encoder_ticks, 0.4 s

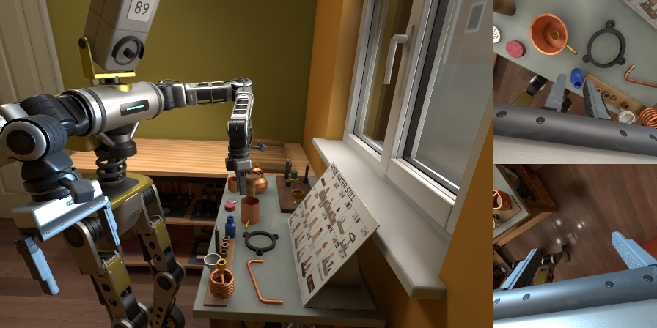R joints 134 101 -123 128 -95 93 -152, 324 -400 263, 20 0 -98, 0 -100 0, 110. L joints 97 35 -110 112 86 -74 112, 401 125 168, 5 4 -100, 58 -82 0, 28. Torso joints 465. Base. Camera 695 -657 579, -31 88 -36, 94 34 2
3577,3202,646,3500,963,3109,315,110,3148,2449,794,3319,3022,1201,3321,28,465,0,0,2048

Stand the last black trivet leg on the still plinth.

3577,3203,647,3500,964,3109,314,110,3103,2260,840,3224,3046,1193,3388,28,465,0,0,2048
